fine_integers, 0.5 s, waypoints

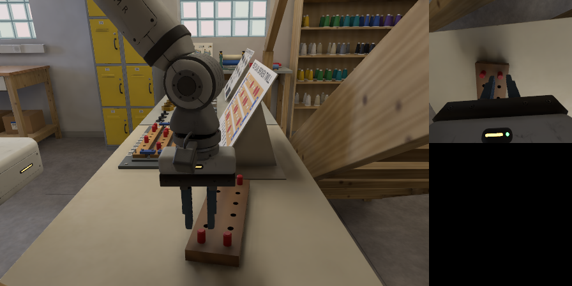R 603 -111 65, 0 0 -100, -100 0 0, 25. Camera 636 -512 348, -2 94 -35, 100 2 -1
60334,-11133,6516,-22158,22217,-48,2451

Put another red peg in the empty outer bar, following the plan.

60377,-11155,3934,-22151,22221,-49,2451
